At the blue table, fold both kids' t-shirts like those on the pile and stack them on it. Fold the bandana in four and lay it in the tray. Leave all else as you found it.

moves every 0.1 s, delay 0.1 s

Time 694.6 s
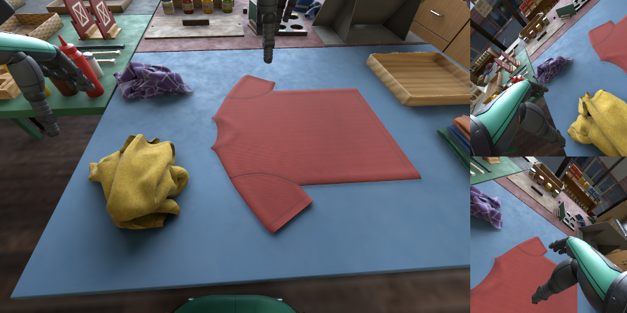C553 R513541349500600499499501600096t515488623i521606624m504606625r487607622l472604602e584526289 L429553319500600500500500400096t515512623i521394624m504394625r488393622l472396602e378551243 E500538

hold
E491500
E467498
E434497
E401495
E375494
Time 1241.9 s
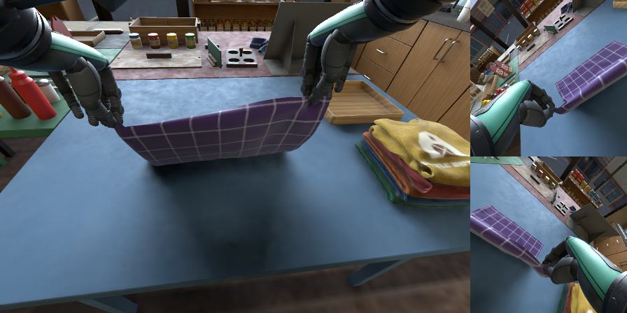C545 R531539325500600500480500598000t514543622i521553626m504553625r487547622l472549610e611526274 L453545314500600500515500401000t515454621i522443625m504447623r488448622l472447609e385528254 E494530

R498500516 L498499516 B483500500
R498500517 L498500517 B483500500
R499499516 L499500516 B483500500
R499499517 L498500517 B483500500
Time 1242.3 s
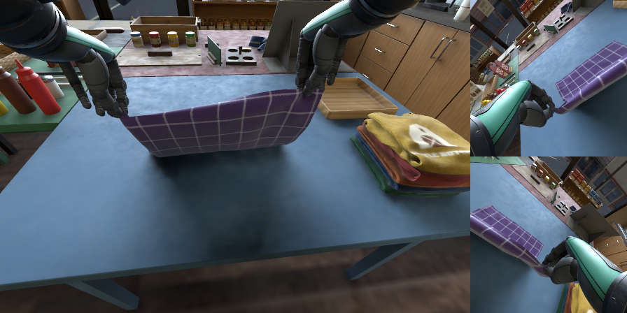C545 R530539332500600500480500598000t514543622i521553626m504553625r487547622l472549610e608526277 L452545321500600500515500401000t515454621i522443625m504447623r488448622l472447609e387528256 E494530

R498500517 L498500517 B482500500
R498499516e493497506 L498499516 B483500500
R499499516e494496505 L498499515 B483500500
R499499516 L499500516 B484500500
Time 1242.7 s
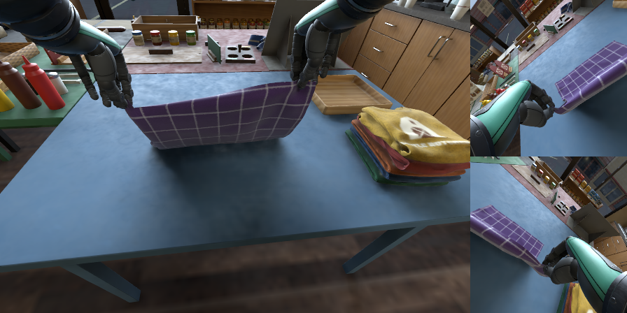C545 R530539339500600500480500598000t514543622i521553626m504553625r487547622l472549610e605526280 L451545329500600500515500401000t515454621i522443625m504447623r488448622l472447609e389528259 E494530

R499500515 L499500516 B484500500
R498499515500500500500 L498499515 B485500500
R499500514 L498500514 B485500501
R499500513 L498500513 B486500501
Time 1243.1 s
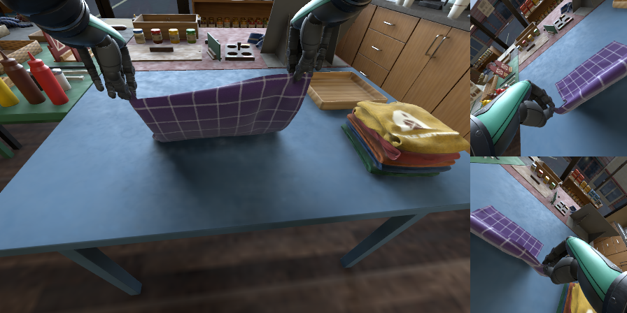C545 R529539346500600500480500598000t514543622i521553626m504553625r487547622l472549610e602525282 L450544335500600500515500401000t515454621i522443625m504447623r488448622l472447609e391528262 E494530

R499500512 L499500512 B487500500
R499499512 L499499512 B488500500
R499500511 L499500511 B489500500
R499500510 L499500509e502498502 B490500500
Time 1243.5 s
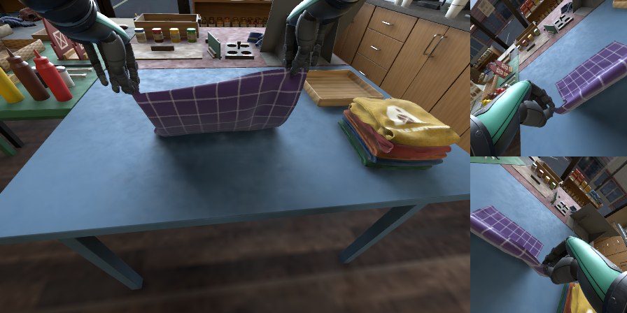C545 R528539351500600500480500598000t514543622i521553626m504553625r487547622l472549610e599525284 L450544341500600500515500401000t515454621i522443625m504447623r488448622l472447609e393528264 E494530

R499499508 L499500508e502498502 B491500500
R499499507 L499499507e502499502 B492500500
R499499506 L500499506e502500502 B494500500
R500500505 L500500505e502498501 B495500500
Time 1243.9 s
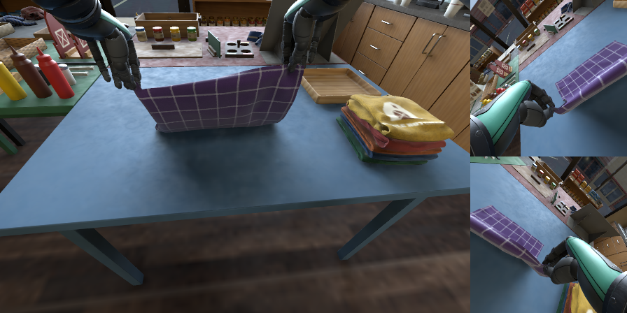C545 R528539355500600500480500598000t514543622i521553626m504553625r487547622l472549610e597525286 L449544344500600500515500401000t515454621i522443625m504447623r488448622l472447609e394528265 E494530

R500500504 L499500504e501499501 B496500500
L500500502
hold
hold
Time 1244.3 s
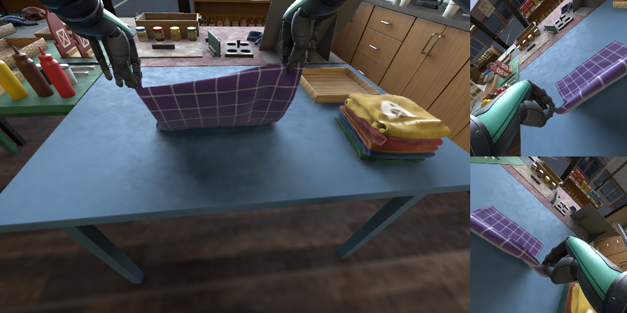C545 R528539357500600500480500598000t514543622i521553626m504553625r487547622l472549610e596525287 L449544346500600500515500401000t515454621i522443625m504447623r488448622l472447609e395527266 E494530

hold
hold
hold
hold
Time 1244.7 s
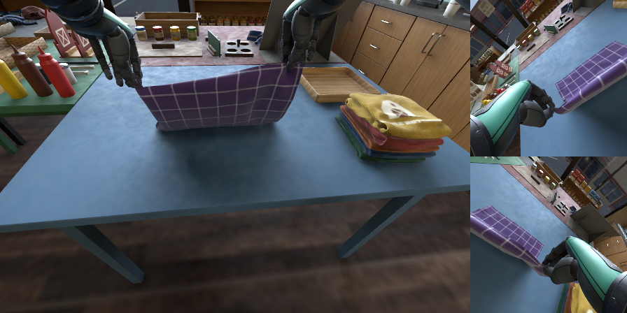C545 R528539357500600500480500598000t514543622i521553626m504553625r487547622l472549610e596525286 L449544346500600500515500401000t515454621i522443625m504447623r488448622l472447609e395527266 E494530

hold
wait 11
R500503498502500500500 L500503498502500500500
R500507497503500501500 L501507497503500500500
R501512495505500501500 L501511495505499501500
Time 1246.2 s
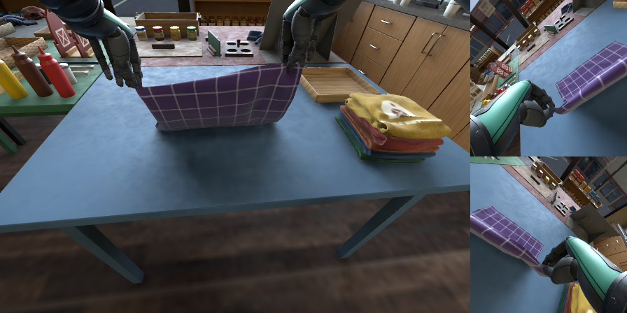C545 R528539356500600501480499598000t514543622i521553626m504553625r487547622l472549610e597525286 L449545346500600501515501401000t515454621i522443625m504447623r488448622l472447609e395528265 E494530

R502514494506500501500 L501513493506499501500
R502517493506500501500 L501515492506500501500
R501518492506500501500 L501516491506500501500
R502519490506500501500 L501517490506500501500
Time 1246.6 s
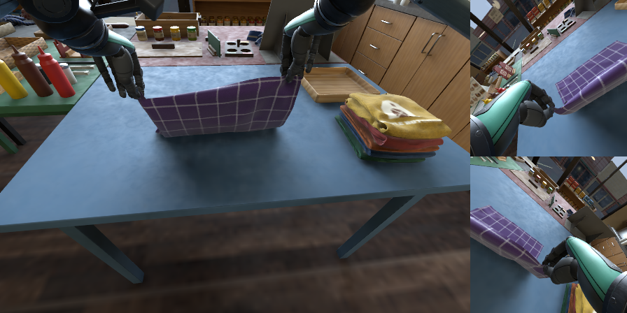C545 R528545354498600509480491598000t514543622i521553626m504553625r487547622l472549610e602529283 L450550344498600509516509402000t515454621i522443625m504447623r488448622l472447609e391531262 E494530

R502519488505500501500 L501518488506500501500
R503521486505499501500 L502520485506500501500
R503523483506499501500 L502521484506500501500
R503524481506499501500 L503521482505500500500
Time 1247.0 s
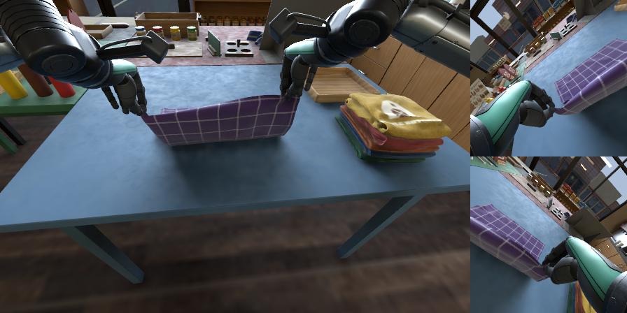C545 R529554350496598517480482596000t514543622i521553626m504553625r487547622l472549610e608534277 L450558339497598518516518403000t515454621i522443625m504447623r488448622l472447609e387535257 E494530

R502524481505499501500 L503521481504501500500
R502523482503499501500 L502521481503501500500e492505487
R502522482e511503485 L502520482502501500500e493503489
R503522483501500500500e509501487 L503519483501502500500
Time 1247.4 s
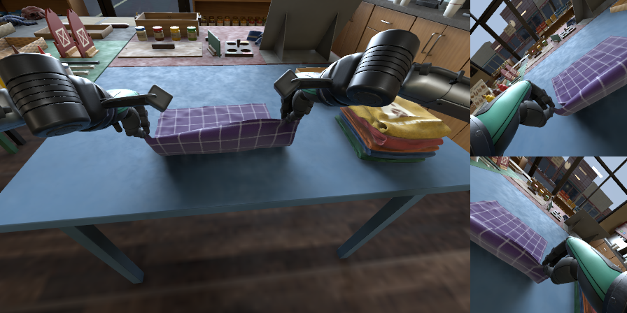C545 R530564342494597525479475594000t514543622i521553626m504553625r487547622l472549610e614538270 L451568332496597525515525404000t515454621i522443625m504447623r488448622l472447609e384538252 E494530

R503522483 L503518483
R503523483500499500500 L502518482500503500500
R502522483 L502518482500504500500
R502521483 L503517483500504500500
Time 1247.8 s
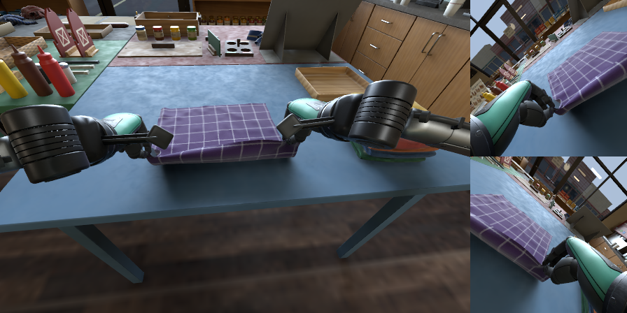C545 R531573335494596526479474594000t514543622i521553626m504553625r487547622l472549610e618539264 L452575324497597526512526404000t515454621i522443625m504447623r488448622l472447609e381540247 E494530

R502519484499499500500 L502515485499503500500
R502515488 L501512488499503500500
R501510491 L501509491
R500505495 L501505495500501500500
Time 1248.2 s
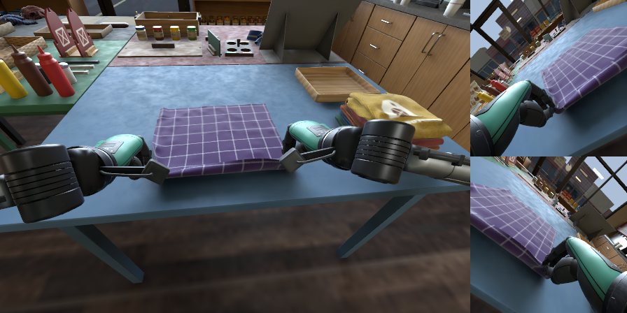C545 R532581329494597525478474594000t514543622i521553626m504553625r487547622l472549610e621540260 L454582318498597526507526404000t515454621i522444625m504447623r488448622l472447609e379542242 E494530

R500502498
hold
L500499500
L500499499
R501501498 L500501497499502500500
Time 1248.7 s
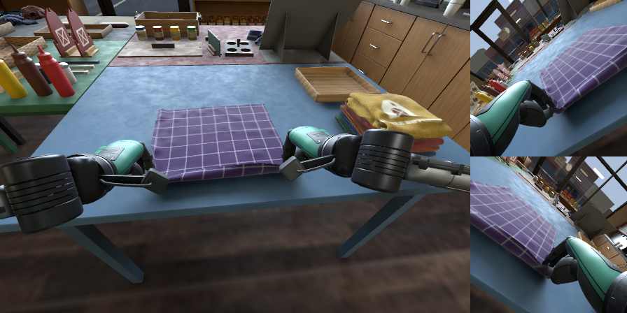C545 R532583327494597525478474594000t514543622i521553626m504553625r487547622l472549610e621540259 L454583317499597526506526404000t515454621i522444625m504447623r488448622l472447609e379543241 E494530

R501503496498500499500 L499504494497503500500
R501505494497500499500 L499505492495504500500
R501505493496500499500 L499504491495505500500t502492497
R501505493496500499500 L498503492495506500500t501496499i499507498m500499501r500499500l500498500
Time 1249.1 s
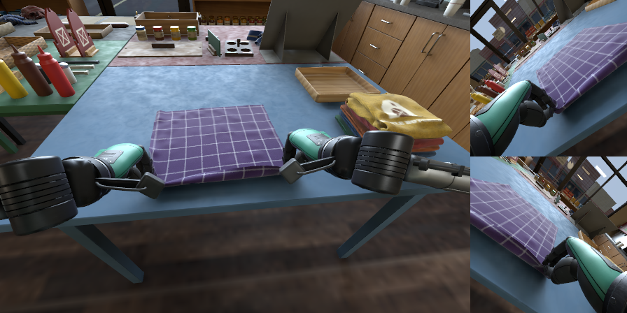C545 R533584326495597523477477595000t514543622i521553626m504553625r487547622l472549610e621541259 L454585315500598522502522402000t515454621i522443625m504447623r488448622l472447609e378542239 E494530

R501503495 L498502493495507500500t500505501i499501499m500496501r500495500l500494500
R501502497498500500500 L498501494495507501500t500514503i499495500m500491502r500493499l500491500
R501501498 L498500493495508501500t500511502i500498500m500496501r500494500l500494500
R500500499 L497500491496509500500t500513502i500492501m500493501r500491500l500492500
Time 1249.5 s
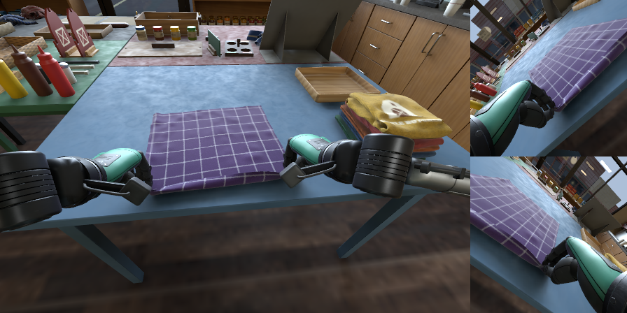C545 R533586323495598519477481595000t514543622i521553626m504553625r487547622l472549610e621541258 L453586311501599515493515401001t515459623i521443625m504443625r488444621l472441609e377541236 E494530

L496499488496509500500t500504500i500497500m500498500r500495501l500497500
R500500499 L496499486496509501500t500505500i500495500m500495500r500494500l500494500
R500500499499500499500 L496499486496510501500t500501500i500499500m500499500r500498500l500499500
R500500499 L496499488497510500500t500504500i500496500m500495500r500496500l500495500
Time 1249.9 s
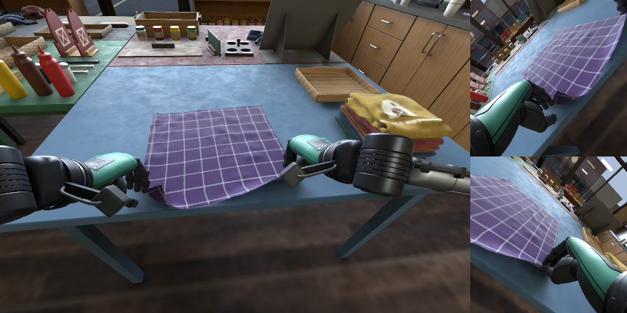C545 R533586323495598518477481596000t514543622i521553626m504553625r487547622l472549610e621540258 L452586306501600508480508402017t515469624i521437625m504437625r488437622l472435609e375538230 E494530

R500500499 L496498492498509500500t500502500i500498500m500498500r500498500l500498500
L498496497499508500500t500506500i500494500m500494500r500494500l500494500
L500492501500508500500t500502500i500498500m500498500r500498500l500498500
L500488503501508500500t500507500i500493500m500493500r500493500l500494500
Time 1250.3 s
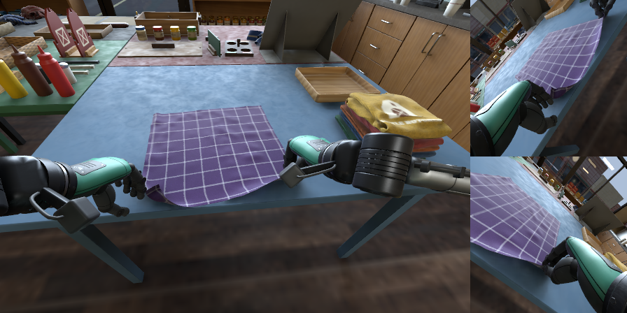C545 R533586323496598517477482596000t514543622i521553626m504553625r487547622l472549610e621541259 L450585303502600505467505406025t515473624i521433625m504433625r488433622l472430609e374537225 E494530

L500485504501507500500t500502500i500498500m500498500r500498500l500498500
L500485504501505499500t500507500i500493500m500493500r500493500l500493500
L500488504500504499500t500506500i500495500
L500493503
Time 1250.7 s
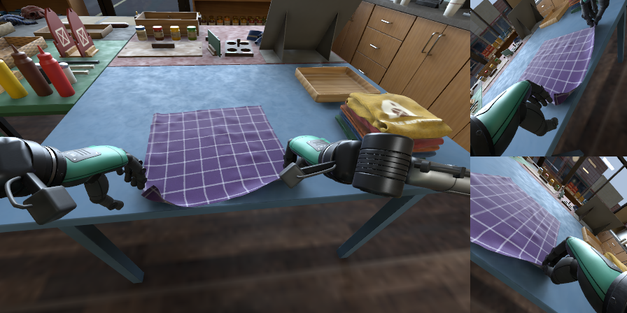C545 R533586323496598517477482596000t514543622i521553626m504553625r487547622l472549610e621541259 L450580304503600506457507410035t514478624i521428626m504428625r488427622l472425609e374535224 E494530

L500497501500501500500
R500500499 Lr500499500
hold
hold
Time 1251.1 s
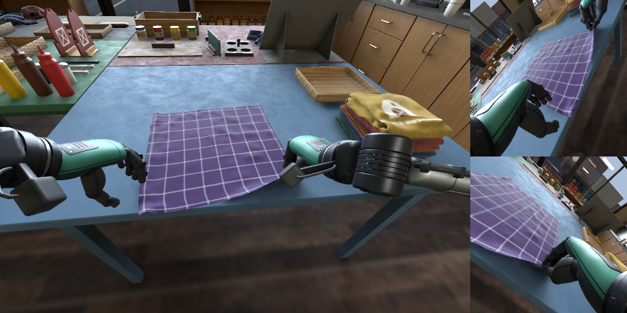C545 R533586322496598517477482596000t514543622i521553626m504553625r487547622l472549610e621541258 L450578305503600506455507411045t514483624i521423626m504424625r488423622l472421609e374535224 E494530

hold
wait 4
L502504500500504500500t501499500i500501500r500501500
L504509501500509500500r500502500l500501500
L506513502500513500500t501495500i500503500m500501500
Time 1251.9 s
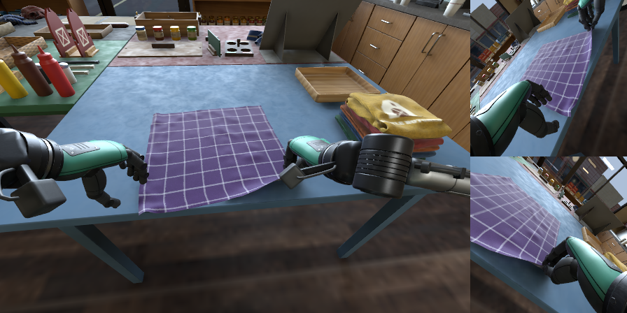C545 R533586322496598517477482596000t514543622i521553626m504553625r487547622l472549610e621541259 L451579305503600506452507413044t515483624i521424626m504424625r488423622l472421609e374535224 E494530

L506514502500514500500t500498500i500502500m500502500r500502500l500502500
L505512502501513500500t500495500i500503500
L505509502501510499500t500501500i500500499
L503505501500505499500t500501500i500499500
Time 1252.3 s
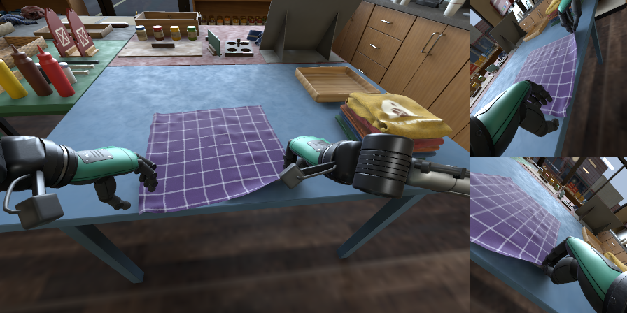C545 R533586322496598517477482596000t514543622i521553626m504553625r487547622l472549610e621541258 L453584306504600506436507424038t515479624i521427626m504425625r488425622l472423609e374537226 E494530

Li500499500
hold
hold
L500504499e500497500
L500508499
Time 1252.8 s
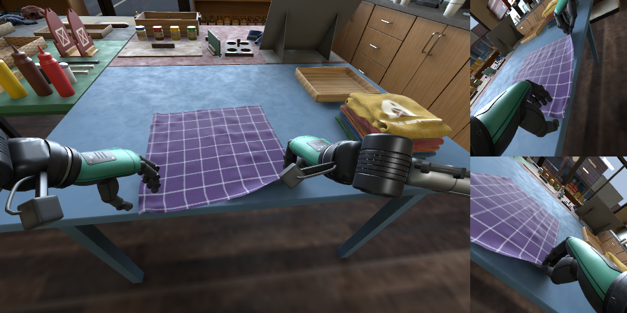C545 R533586322496598517477482596000t514543622i521553626m504553625r487547622l472549610e621541258 L454585306505600505434507425040t515481624i521426625m504426625r488425622l472423609e374538227 E494530

L500509500
L500508500
L500505500
hold
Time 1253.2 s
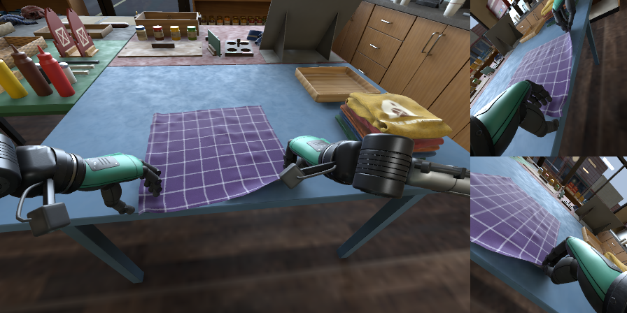C545 R533586322496598517477482596000t514543622i521553626m504553625r487547622l472549610e621541258 L454589306505600505434507425040t515481624i521426625m504426625r488425622l472423609e374537227 E494530

hold
L501502500t500498500i500502500m500503500r500502500l500502500
L501503501500501500500t500496500m500501500r500505500l500505500
L501503501t501490498i500505499m500502499
L501503502500500500500t501488498i500505499m500502499r500505500l501504500
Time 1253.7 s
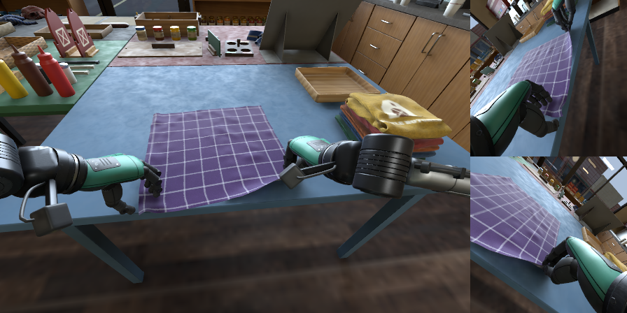C545 R533586322496598517477482596000t514543622i521553626m504553625r487547622l472549610e621541259 L454589307505600505434507425039t515481624i521427625m504427625r488427622l472425609e374538228 E494530

L502503502t501483497i500507499m500504499l501503500
Lt500491499i500504500
L502501501t500490498i500505499m500504500r500502500l500503500
R500499500 Lt500492498i500505499m500504500r500504500l500504500
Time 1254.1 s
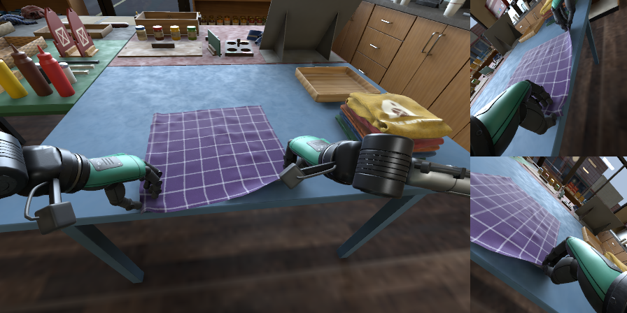C545 R533586322496598517477482596000t514543622i521553626m504553625r487547622l472549610e621541258 L454590307504600505434507425020t516467622i521434624m504430624r488432622l473430609e375538229 E494530

L501500501t500493498i500506499m500504500r500504500l500504500
L501500501t500495499m500504499r500504500l500504500
L501500501t500496500i500504500m500504500r500503500l500503500
L501500501r500503500l500503500
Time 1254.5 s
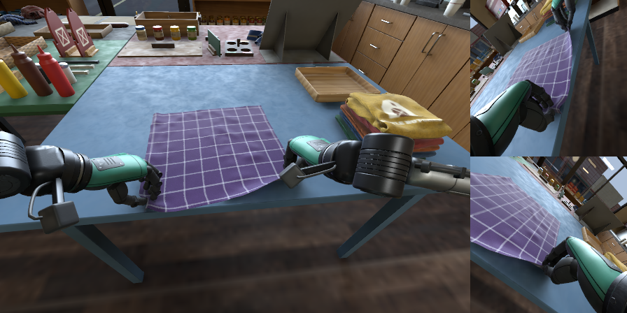C545 R533586322496598517477482596000t514543622i521553626m504553625r487547622l472549610e621541258 L455590307505600505434507425007t516459620i521440623m504435624r488436622l473434609e375538229 E494530

L501500501t500497500i500503500m500503500r500503500l500503500
L501500501t500496499i500504499m500504499r500504500l500504500
hold
Lt500496499i500504499m500503500r500503500l500503500
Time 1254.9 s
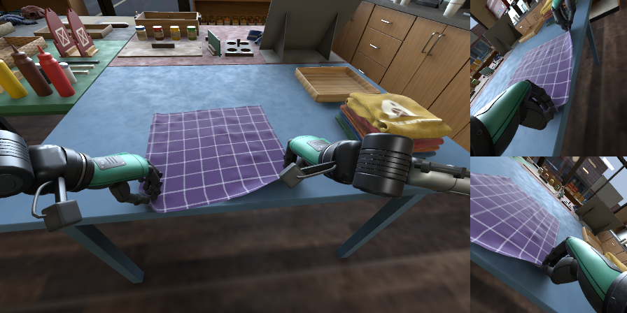C545 R533586322496598517477482596000t514543622i521553626m504553625r487547622l472549610e621541259 L455590308505600505434507425001t516457621i521442624m504439624r488440622l472438609e375538230 E494530

Li499505499
Lt500495499m500502501r500502500
Li499506498m500502500l500502500
Lt501494498m500502500r500502500
Lt501493497i500507498m500503499r500502500l500502500
hold
Ll500501500
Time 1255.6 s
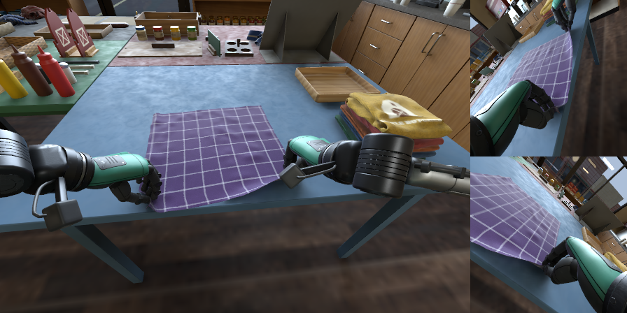C545 R533586322496598517477482596000t514543622i521553626m504553625r487547622l472549610e621541259 L455590308505600505434507425000t516457621i521443625m504444624r488446622l472444609e375538230 E494530

Li500508498r500501500
Ll500501500
hold
Lt501492497r500501500
L500501500t501491497
Lm501502500l500501500
Li499508497
hold
Lm500502499r500501500
Lt501491497i500509497
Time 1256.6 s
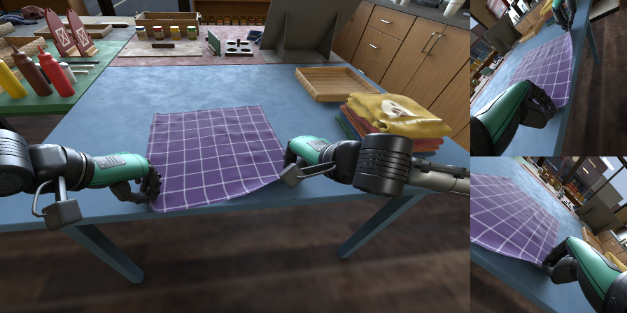C545 R533586322496598517477482596000t514543622i521553626m504553625r487547622l472549610e621541259 L455590308505600505434507425000t516457622i521443625m505445624r488447622l472445609e375538230 E494530

hold
hold
L500501500l500501500
Lt500491496m500502499
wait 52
R500495500499500500500 L500497500
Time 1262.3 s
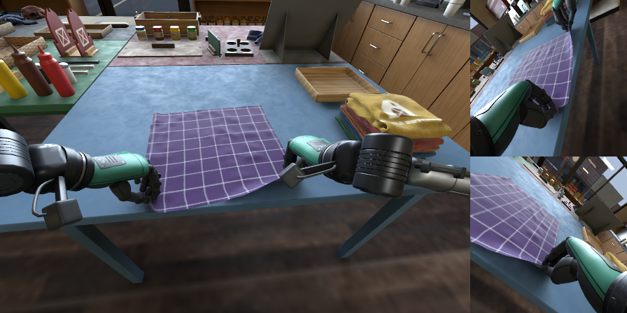C545 R533586322496598517477482596000t514543622i521553626m504553625r487547622l472549610e621541259 L455590308505600505434507425000t516456622i521443625m504445624r488448622l472446609e375538230 E494530

R500489500 L500492500500499500500
R500484500498499500500 L500485500500498500500
R500480500497499499500 L500481500500497500500
R500477500497499499500 L500479501500497500500
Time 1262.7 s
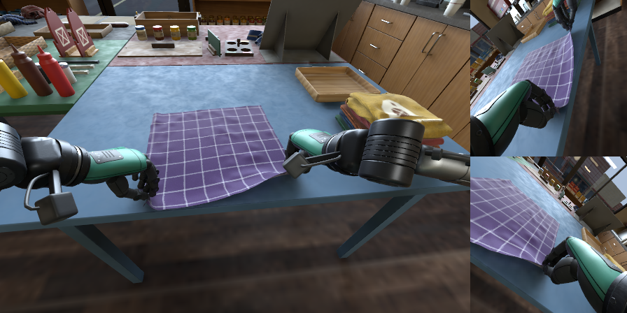C545 R533581322496599515476485596000t514543622i521553626m504553625r487547622l472549610e621539259 L455585308505600505435507424000t516456622i521443625m504445624r488448622l472446609e375538230 E494530

R499476500 L499479501500496500500
R500476500498499500500 L499478501500496500500
R500476500497499499500 L500478501500496501500
R500476500497500499500e496489507 L500477502500496501500
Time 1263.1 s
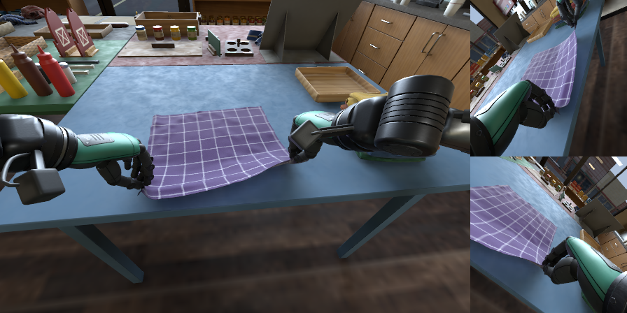C545 R533571322497599512475488596000t514543622i521553626m504553625r487547622l472549610e620537260 L455576309504600506440507420000t516456622i521443625m504445624r488448622l472446609e375536230 E494530

R500476500497500499500e496490507 L500476502499496500500
R500473500497499499500 L499475502499496500500
R499473500497499500500 L499474503499495501500
R499471500497499500500 L500472504499494502500
